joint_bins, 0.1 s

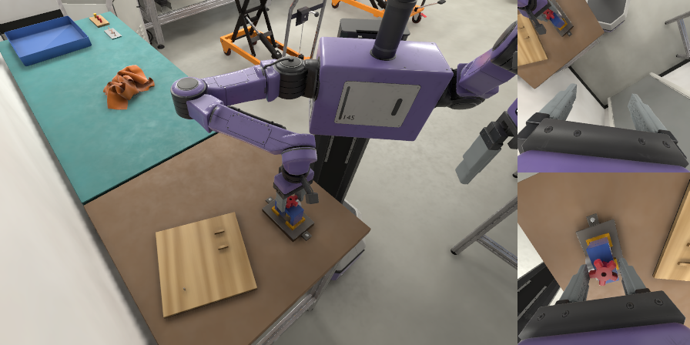R joints 91 70 90 136 -54 -110 -118, 361 -216 95, 0 0 -100, 63 -78 0, 55. L joints 144 -9 29 32 48 -146 84, 530 63 460, 0 0 -100, 0 100 0, 94. Torso joints 736. Base. Camera 825 -265 787, -63 -6 -78, -10 100 1

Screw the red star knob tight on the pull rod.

128 128 128 128 128 128 128 39 128 128 128 128 128 128 128 255 128 128 128 128
